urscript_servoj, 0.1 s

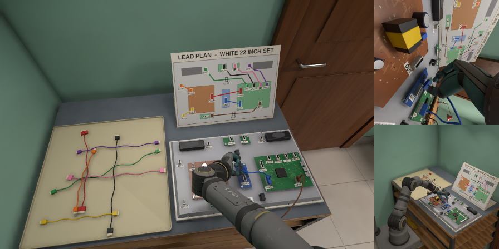R joints -30 39 -3 87 -65 66 58, 548 73 913, -13 -73 -67, 98 -18 0, 7, tips 13 25 104, 13 53 105, 5 37 63. Torso joints 503. Base. Camera 255 290 1601, 58 -7 -81, -12 -99 0
servoj([-0.5281, 0.6856, -0.0437, 1.5209, -1.1331, 1.1448, 1.0050])
rq_move(233)
set_thumb([0.013, 0.025, 0.104])
set_index([0.013, 0.053, 0.105])
set_middle([0.005, 0.037, 0.063])
set_torso([0.503])
set_base([0.000, 0.000, 0.0000])

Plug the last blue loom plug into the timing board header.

servoj([-0.5281, 0.6859, -0.0437, 1.5208, -1.1339, 1.1447, 1.0059])
rq_move(230)
set_index([0.013, 0.054, 0.105])
set_middle([0.005, 0.036, 0.063])
